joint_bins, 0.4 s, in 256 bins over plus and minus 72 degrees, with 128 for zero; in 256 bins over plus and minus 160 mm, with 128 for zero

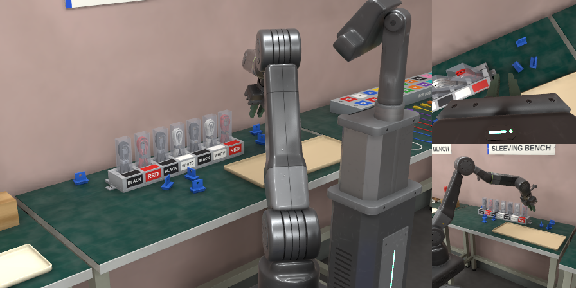R joints 34 35 64 13 50 -21, 603 -396 132, 53 -15 -83, -31 -95 -3, 18. Torso joints 227. Base. Camera -789 907 739, 73 -59 -35, -63 -77 -1

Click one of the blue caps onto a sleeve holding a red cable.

135 149 106 115 132 147 41 128 128 128 128
